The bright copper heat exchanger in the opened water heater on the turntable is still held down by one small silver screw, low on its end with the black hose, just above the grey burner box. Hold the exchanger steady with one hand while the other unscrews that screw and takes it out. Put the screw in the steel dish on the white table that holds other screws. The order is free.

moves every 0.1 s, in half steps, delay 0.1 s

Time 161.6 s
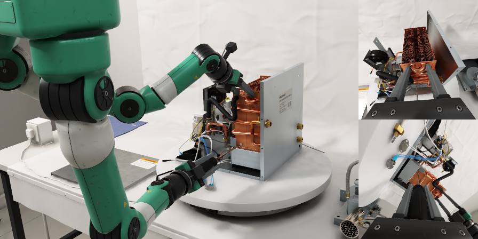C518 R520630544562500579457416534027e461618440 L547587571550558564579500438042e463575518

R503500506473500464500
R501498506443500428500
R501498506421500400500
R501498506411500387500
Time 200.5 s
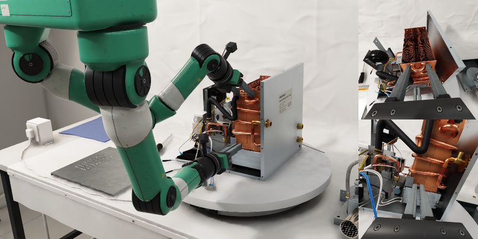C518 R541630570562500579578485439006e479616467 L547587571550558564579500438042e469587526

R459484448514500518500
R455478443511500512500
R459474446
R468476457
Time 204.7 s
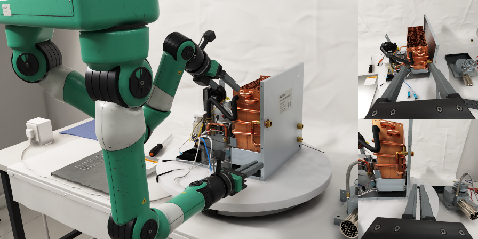C518 R551630533572500569569500428006e470620443 L531576547550558564579500438064e467589512

R482500512 B503490500
R478500513 B503489501
R476500515 B503488501
R474500517 B504488500
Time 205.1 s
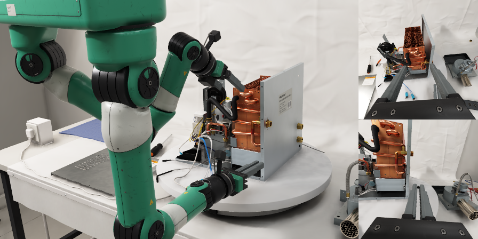C518 R551630533572500569569500428006e473620440 L534576546550558564579500439064e471589509

R471498518 B505487500
R469498520 B505485500
R467498520 B505484501
R465500521 B505484500
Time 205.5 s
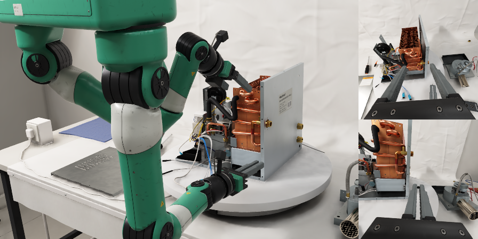C518 R552630533572500569569500428006e478620437 L539576542550558564579500439064e475589507

R464500523 B506484500
R464500525 B506483500
R463500523 B506482501
R463500521 B505482501
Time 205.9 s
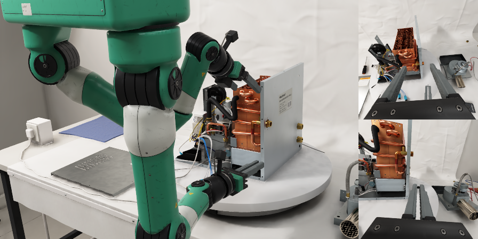C518 R552630533572500569569500428006e484620434 L544576539550558564579500439064e481589503

R461500523 B505483501
R463500523 B506483500
R462500525 B506483500
R464500523 B506483500
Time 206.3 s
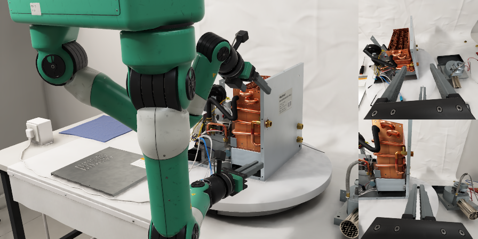C518 R551630533572500569569500428006e491620432 L551576535550558565579500439064e487589499

R465502521 B505484501
R465502521 B505485501
R469500522 B505485500
R469500520 B505486500
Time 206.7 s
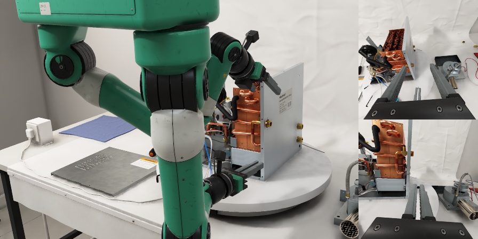C518 R551630533572500569569500428006e497620431 L556576532550558565579500439064e493589495

R472500516 B504487500
R474500517 B504488501
R476500515 B503489500
R480500513 B503491500
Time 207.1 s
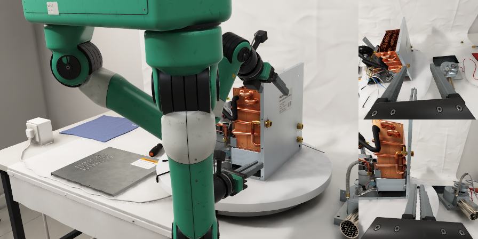C518 R551630533572500569569500428006e501619430 L561576529550558565579500439064e498589492

R482500512 B502492500
R483500510 B502494500
R489498509 B502495500
R491500505 B502496500
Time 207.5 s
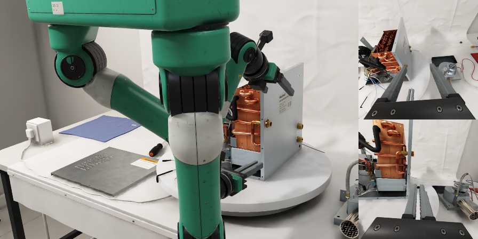C518 R551630533572500569569500428006e504619430 L564576527550558565579500439064e500589491

R493500505
hold
hold
hold
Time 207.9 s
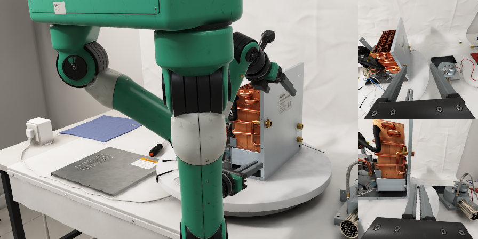C518 R551630533572500570570500428006e505619430 L564576527550558565579500439064e501589490

hold
R508502489500502502500
R518504474499506504500
R537508449497510508500
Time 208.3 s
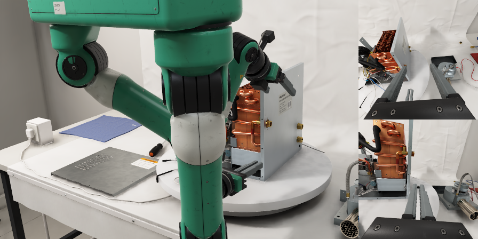C518 R551630533572500569569500428006e505619430 L564576527550558565579500439064e501589490

R552512428496516512500
R565516412494518515500
R570516405496520516500
R572516401496522516500
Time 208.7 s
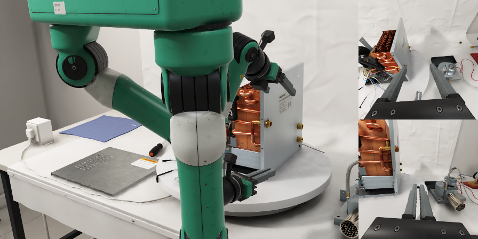C518 R559632521577507563563503423006e505620424 L564576527550558565579500439064e501589490

R572516399496522516500
R572518399494522515500
R570518399494522515500
R570518401494522515500
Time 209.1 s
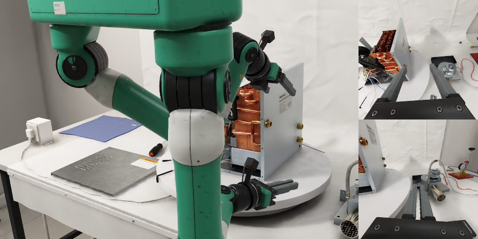C518 R571635505583516554554506416006e503619415 L564576527550558565579500439064e501589490

R570516401496522518500
R570516401496522518500
R570516399496522516500
R572518399494522515500
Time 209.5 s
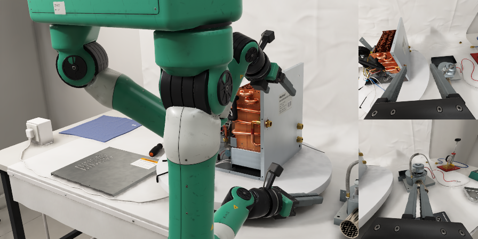C518 R582638489586525543543508410006e499618410 L564576527550558565579500439064e501589490

R574518403494522515500
R578518406494524517500
R583518410494524517500
R587518413494524517500
